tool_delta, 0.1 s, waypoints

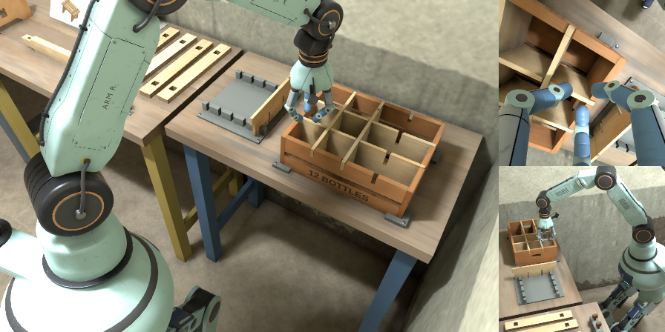R 120 673 735, 1 100 -1, -83 1 55, 26, tips 0 -21 147, 18 11 146, -18 10 146. Base. Camera 822, -2 76 65, 100 3 0

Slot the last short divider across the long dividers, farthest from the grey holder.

R495528500500497500499t500500499i500500500m500500500 B500500500
